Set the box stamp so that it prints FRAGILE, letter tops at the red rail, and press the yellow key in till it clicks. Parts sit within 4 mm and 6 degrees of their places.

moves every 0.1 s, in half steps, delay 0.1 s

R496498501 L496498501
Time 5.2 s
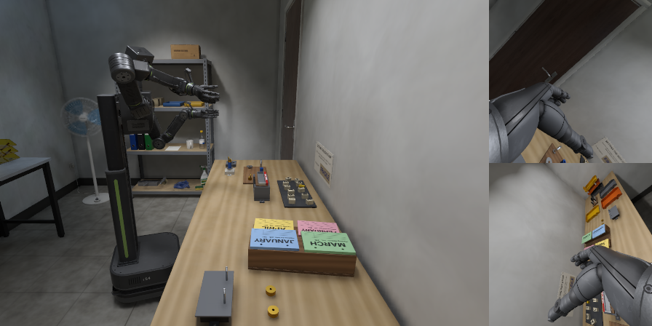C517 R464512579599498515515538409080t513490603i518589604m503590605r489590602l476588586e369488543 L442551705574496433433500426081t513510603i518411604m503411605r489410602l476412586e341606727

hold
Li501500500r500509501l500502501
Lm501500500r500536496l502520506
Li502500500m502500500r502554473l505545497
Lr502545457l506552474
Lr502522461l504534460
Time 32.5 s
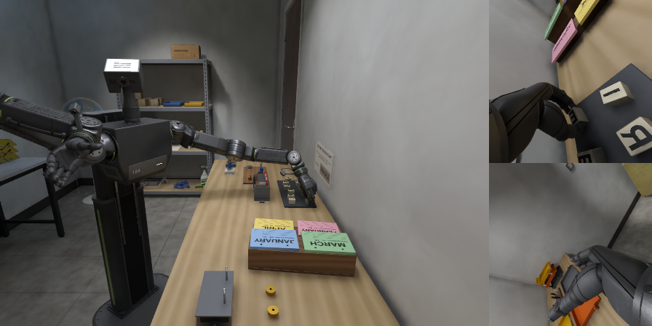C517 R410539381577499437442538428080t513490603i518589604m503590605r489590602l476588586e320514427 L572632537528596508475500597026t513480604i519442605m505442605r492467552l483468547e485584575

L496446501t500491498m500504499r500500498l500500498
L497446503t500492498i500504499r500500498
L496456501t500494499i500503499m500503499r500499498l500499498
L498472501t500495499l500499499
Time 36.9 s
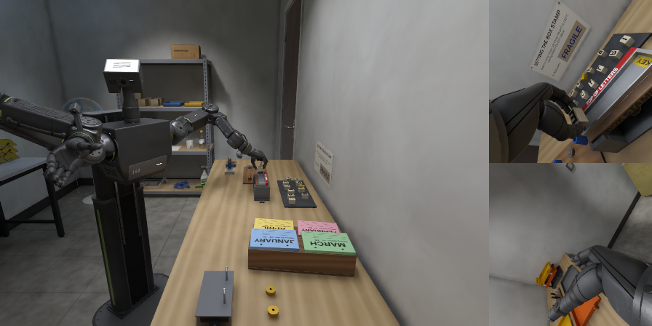C517 R410539381577499437442538428080t513490603i518589604m503590605r489590602l476588586e320514427 L517609586516594530402517499026t512481604i520442605m505442605r492465549l482466544e447545632

L503508510495504497500i500503500
L501512512t500494499l501500501
L500512508i499502500m500502500
L497510505t500495499r500501501
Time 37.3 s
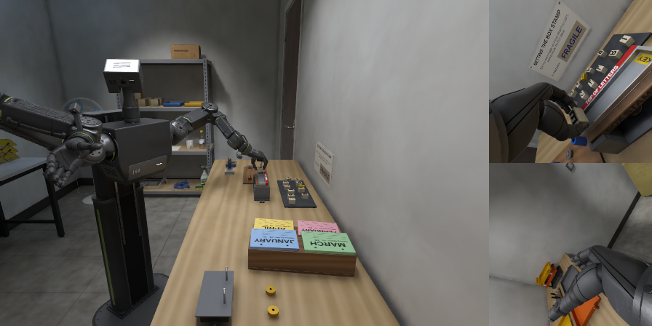C517 R410539381577499437442538428080t513490603i518589604m503590605r489590602l476588586e320514427 L517611588518594528402518500027t513481604i520442606m505442605r492464549l482465544e446544633

L495510504t500496499l500501501
L497508503500500506500t500497499i500501499m500502499r500501502l500501502
L501508502500500515500t500498499m500501499
L504508499498500523500t500498500r500500502l500501502
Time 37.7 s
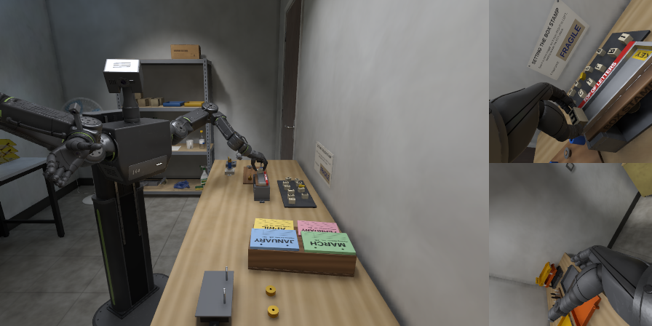C517 R410539381577499437442538428080t513490603i518589604m503590605r489590602l476588586e320514427 L517612588516595528401517500027t513481604i520441605m505441605r492465550l482466546e446543633

L506508498499500527500t500494499i500504499m500503499
L506506500498500523500t501489498i500506499m500506498r500500499l500500499
L505504503t501485497i499508499m500508498r500500498
L502500506500500508500t501486497l501499498
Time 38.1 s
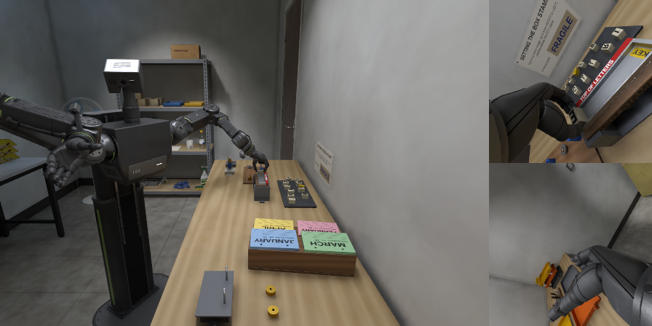C517 R410539381577499437442538428080t513490603i518589604m503590605r489590602l476588586e320514427 L518614588504596527400504500026t513480604i520442605m506442605r492465551l482467546e448545632

Lt501488497i499506499m499506498r500500498l501499498
L497498505t501490498i500505499m499505499r500500498
Lt500493499i500503499m500503499l500499498
Lt500495499i500502499r500499499l500500499
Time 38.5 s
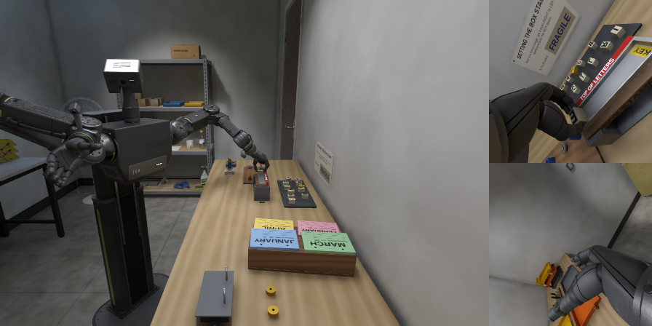C517 R410539381577499437442538428080t513490603i518589604m503590605r489590602l476588586e320514427 L518614589501596527400502500026t513480604i520442605m505442605r492465549l482466544e448546632

Lt500496499m500502499r500499500l500500501
Lt500497500i499502500r500500502
Lt500496499l500501502
Li500502500
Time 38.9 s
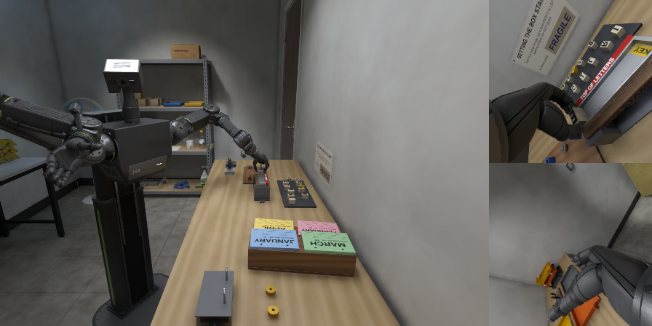C517 R410539381577499437442538428080t513490603i518589604m503590605r489590602l476588586e320514427 L518614589501596527400501500027t513481605i520441605m505441605r492465549l482466545e448546632

L498500501t500498500i500501500m500501500r500500499l500500499
Lt500501500i501500500m500499500
L499500498i500498500m500498500
Lt500502500i500497500m500498500
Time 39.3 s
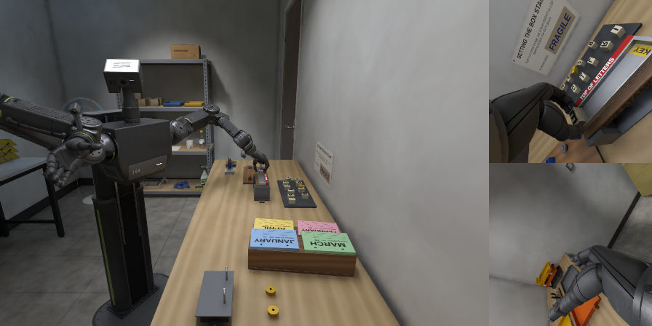C517 R410539381577499437442538428080t513490603i518589604m503590605r489590602l476588586e320514427 L518614589501596527400502500029t513482605i520441606m505441605r492465549l482466544e448546632

L498492501t500503500i500497500m500497500
L498480501t500501500i500499500m500499500
L498462501500502500500r500500501l500500501
L499450498500504500500t500499500r500501502l500500502
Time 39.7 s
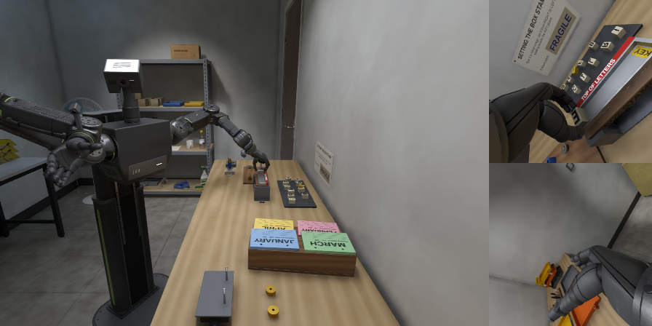C517 R410539381577499437442538428080t513490603i518589604m503590605r489590602l476588586e320514427 L518613589501596527400502500033t513484605i520439605m505438605r492465549l482466544e448545632

L507454496498510501500r500502503l500501502
L516466491497518503500r500502503
L529482483495530504500i500499500r500500502l500500501
L537492477493540506500r500500502l500500501
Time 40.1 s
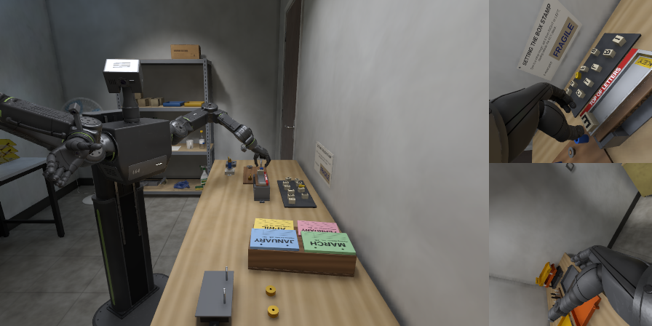C517 R410539381577499437442538428080t513490603i518589604m503590605r489590602l476588586e320514427 L520606588502596526400501506032t513483605i520439605m505439605r492467552l482467546e447543632

L542496473493546506500l500500501
L544498473491548507500r500499503l501501503
L546498472491548507500
L546496472491548507500
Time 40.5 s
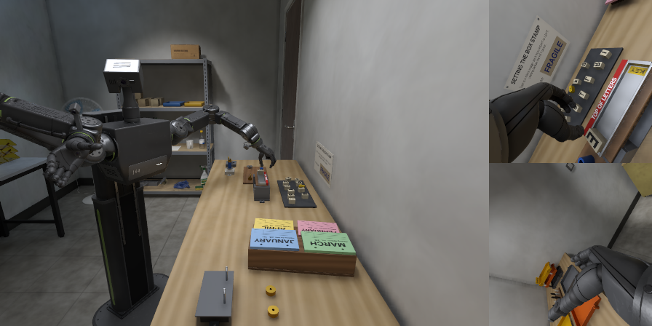C517 R410539381577499437442538428080t513490603i518589604m503590605r489590602l476588586e320514427 L527606583504597522405497530032t513483605i520438605m505439605r492466554l482467548e449546632

L546496472491550505500l500500501
L548496472491550505500
L548498472491550505500
L548498472491550505500
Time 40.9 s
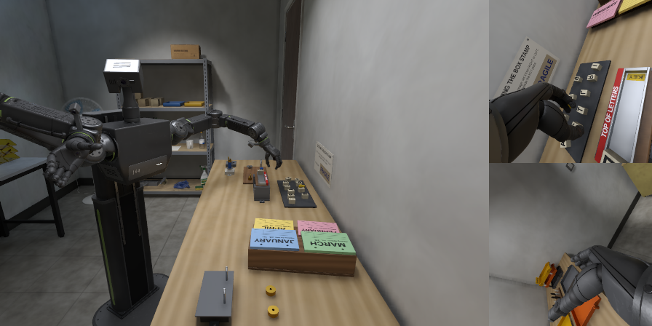C517 R410539381577499437442538428080t513490603i518589604m503590605r489590602l476588586e320514427 L534606579505599516416496554032t513483605i520438605m505439605r492466556l482467550e453552630

L546504472493550506500
L546512472493550506500
L546522472493550506500
L546532472491550507500e554566441
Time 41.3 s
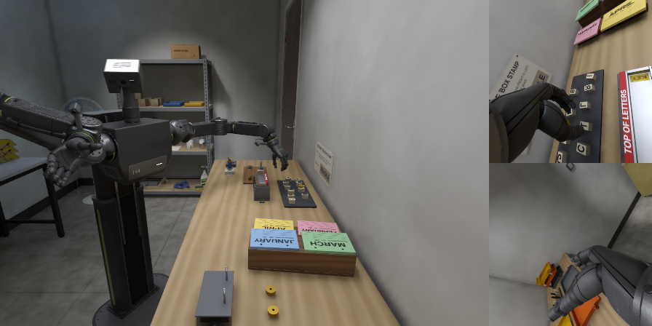C517 R410539381577499437442538428080t513490603i518589604m503590605r489590602l476588586e320514427 L542607575505599511433495575032t513483605i520438605m505439605r492466556l482467550e460562626

L546538470491550507500e557562430
L547542470491550505500e561560416
L547544468493550504500e565552402
L545546468493548504500e569534393
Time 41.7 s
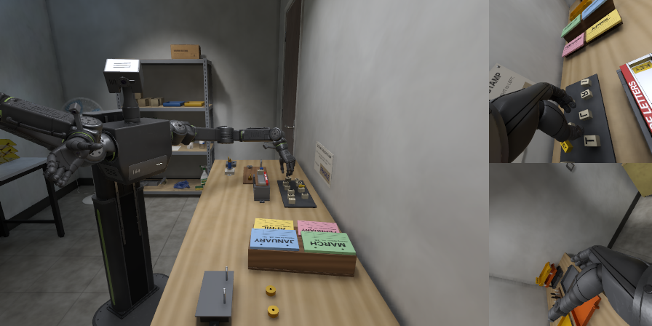C517 R410539381577499437442538428080t513490603i518589604m503590605r489590602l476588586e320514427 L550613570503600505456497590032t513483605i520438605m505439605r492466556l482467550e470573615

L541546469493546506500e566512383
L536544473495540506500e563492380
L526540480497530503500e550484398
L515534487498520501500
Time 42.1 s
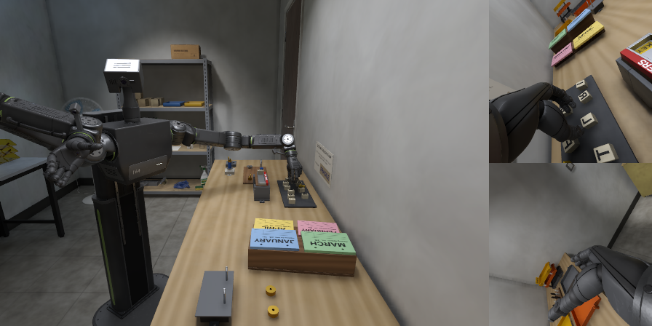C517 R410539381577499437442538428080t513490603i518589604m503590605r489590602l476588586e320514427 L557621566500600500479500598032t513483605i520438605m505439605r492466556l482467550e480577598

L507524496
L500514500
hold
hold
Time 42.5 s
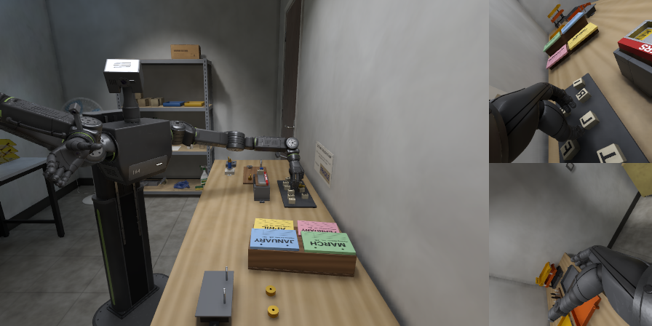C517 R410539381577499437442538428080t513490603i518589604m503590605r489590602l476588586e320514427 L558625564500600499485501599032t513483605i520438605m505439605r492466556l482467550e485575588

L498500501
hold
hold
hold
L492504500
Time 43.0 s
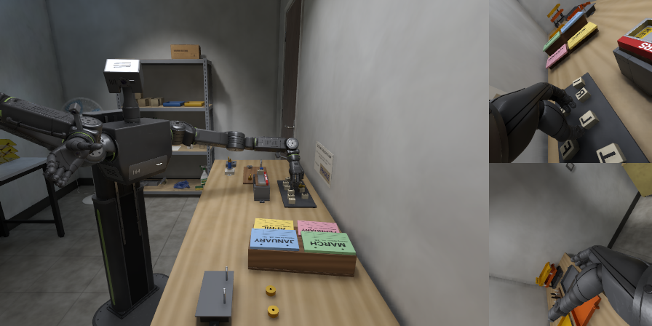C517 R410539381577499437442538428080t513490603i518589604m503590605r489590602l476588586e320514427 L559625564500600499485500599032t513483605i520438605m505439605r492466556l482467550e485575588

L487514499502502499500
L485530500
L485542498t500497500i500503500m500503500
L487542499500502500500t500495500i500506500m500505500
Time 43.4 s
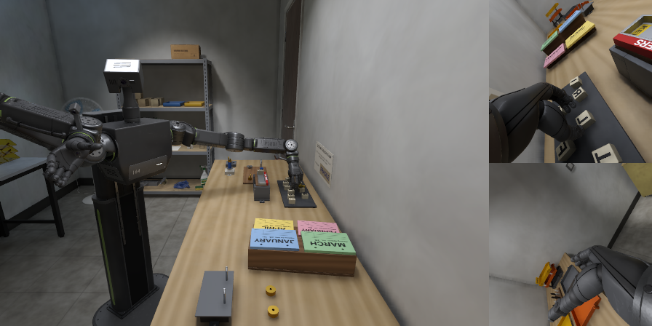C517 R410539381577499437442538428080t513490603i518589604m503590605r489590602l476588586e320514427 L557628564500600500486500599032t513483605i520438605m505439605r492466556l482467550e484577590

L492534500m500505500
L494520500t499495500i500506500m500505500
Lt499496500m500504500
Lt500492498i499504499m500504499r499500499
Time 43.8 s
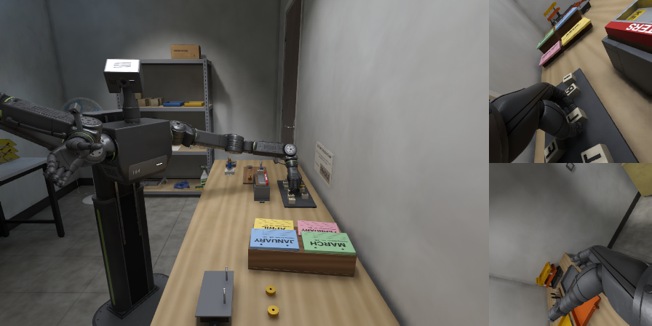C517 R410539381577499437442538428080t513490603i518589604m503590605r489590602l476588586e320514427 L556633564500600500487500599020t513478605i520445606m505445605r492466556l482467550e483580590

Lt502484495i499509497m500508497r499500497l500500498
Lt502483494l501500498
L498498501t501485495
L498492501t501487496r500500498l501499498
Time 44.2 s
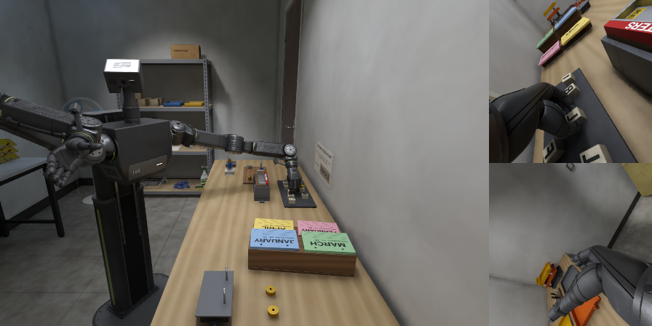C517 R410539381577499437442538428080t513490603i518589604m503590605r489590602l476588586e320514427 L556633564500600500487500599015t513474604i520447605m506446605r491466553l482467548e483580590

L498484501t501488497r500500498
L498468501t501489497i499507498m499506498r500500498l500500498
L498456501t501490497i499506498r500500498l500500498
L496456501t501491497i499505499m499504498r500500498e501478516
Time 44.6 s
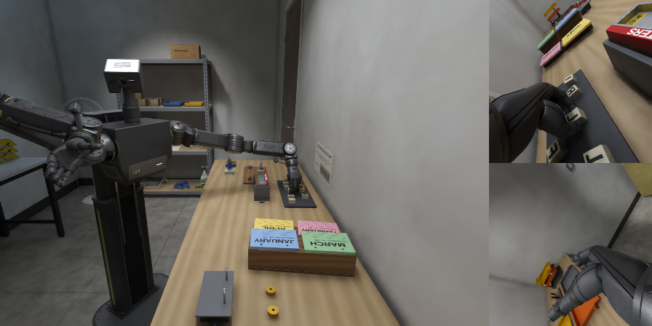C517 R410539381577499437442538428080t513490603i518589604m503590605r489590602l476588586e320514427 L556631564500600500487500599016t512475604i520447605m505447605r491466551l482467546e483579590

L496464501t501492498i499504499r500500498l500500498e498478515
L496478501m500503499r500499498l500499498
L498488501m500504499r500499498
L498494501t501491498i499505499
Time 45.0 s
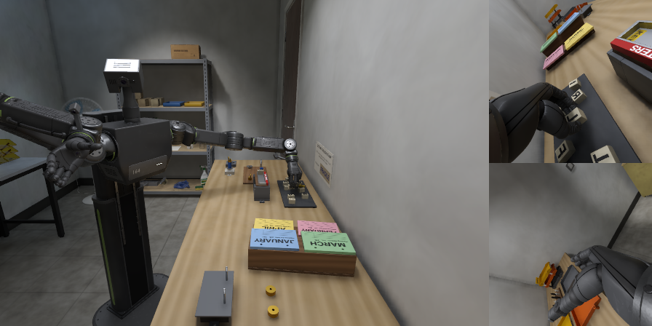C517 R410539381577499437442538428080t513490603i518589604m503590605r489590602l476588586e320514427 L556626564500600500487500599016t513475604i520447605m505446605r492466549l482466544e483576593

Lr500499499l500499499
Lr500499499
Lt501492498i499504499
Lt501494499i500503499m500503499
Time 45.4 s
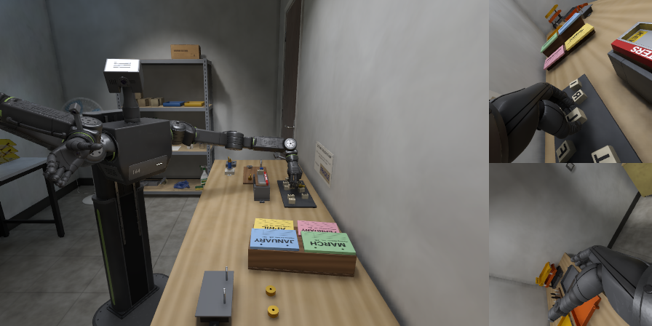C517 R410539381577499437442538428080t513490603i518589604m503590605r489590602l476588586e320514427 L556625564500600500487500599016t512475604i520447605m505447605r492464547l482465543e483576593

L498498501500498500500t501495499m500502499l500500501
L498498501500492500500r500500501
L498498501500482500500t500495499i499502499l501501502
L498498501499470498500r500500502
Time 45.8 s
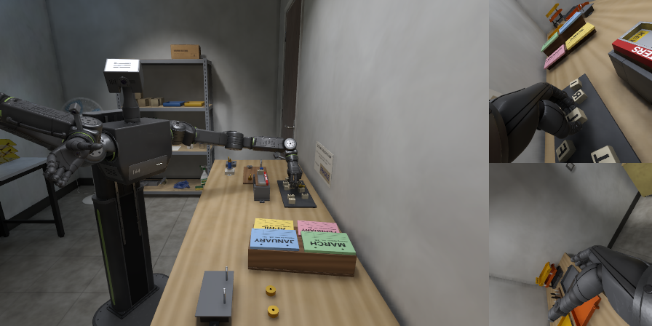C517 R410539381577499437442538428080t513490603i518589604m503590605r489590602l476588586e320514427 L556625564500600500484500599017t513476604i520447605m505446605r492464548l481465543e483576593

L496498501499460498500
L496498499498454499500t501494498i500503499
L496498499498450499500t501493498i500504499m500503499
L496498499498448501500t501492498r500500499l500499499
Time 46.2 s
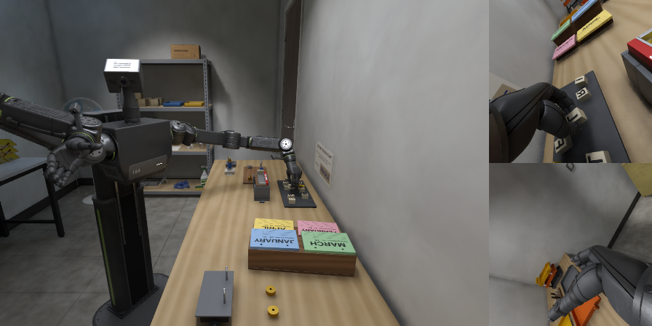C517 R410539381577499437442538428080t513490603i518589604m503590605r489590602l476588586e320514427 L556626564500600500464500593017t513476604i520447605m505446605r492464549l482466545e479577601

L496498499498446501500t501490498i499505499m500504499r500500498
L498496501498446499500t501489497m500505498
L498496501499446498500i499506498l500500499
L498498501499448498500t500491497
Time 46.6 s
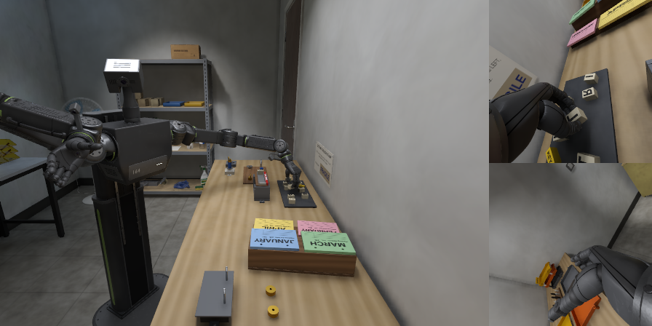C517 R410539381577499437442538428080t513490603i518589604m503590605r489590602l476588586e320514427 L556625564500600500439500579016t513475604i520447605m506446605r492464548l482465544e475576608

L498500499498448499500t500492498i500505499m499504499r500499499
L498500501498448499500t500492498
L498504499498446499500t501491498
L498506501498446499500t501492498
